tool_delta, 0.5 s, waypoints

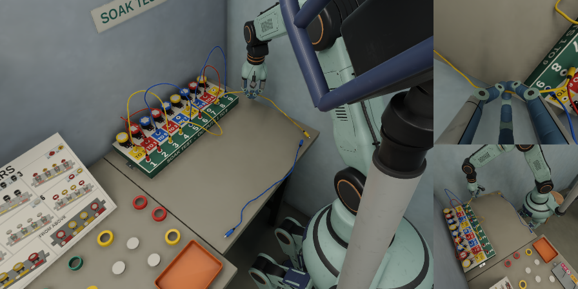R 117 697 844, 0 100 1, -78 -1 62, 0, tips 0 -4 149, 5 4 149, -5 5 149. Base. Camera 781, -2 76 65, 100 3 0

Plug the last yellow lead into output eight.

R550461477501500501517t500518489i480488486m522486484 B500500500
